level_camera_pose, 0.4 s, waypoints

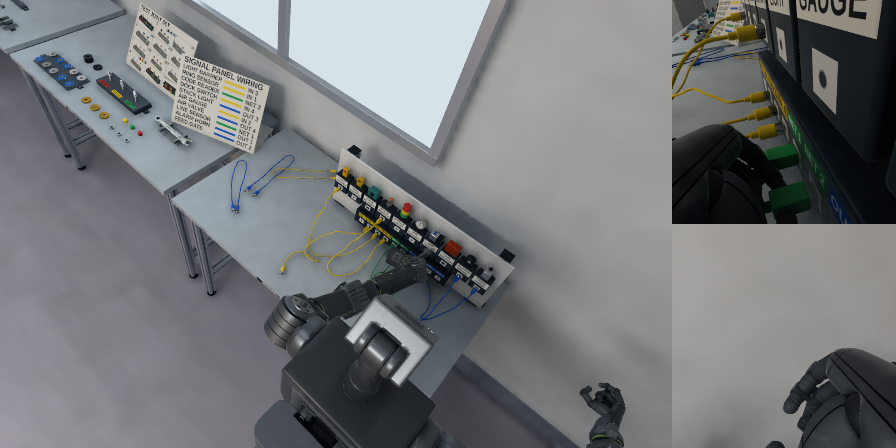R 760 1001 327, -21 26 94, 98 0 22, 14, tips 14 21 90, 15 58 92, 5 36 63, -8 34 55, -18 33 50. L 407 1340 886, 33 83 44, 80 0 -60, 3, tips 12 -28 90, 15 -50 93, 5 -38 52, -8 -36 47, -18 -35 43. Base. Camera 1390, 10 79 60, 99 -13 0
R690750332479526594598500522014t500500500i500500500m500500500r500500500l500500500 L602835472533583544580500440003t500500500i500500500m500500500r500500500l500500500 B500500500

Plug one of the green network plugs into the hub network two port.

R691751332479526594598500522014t500499500 L604835473533583544580500440000t505480487i505523483r500501501
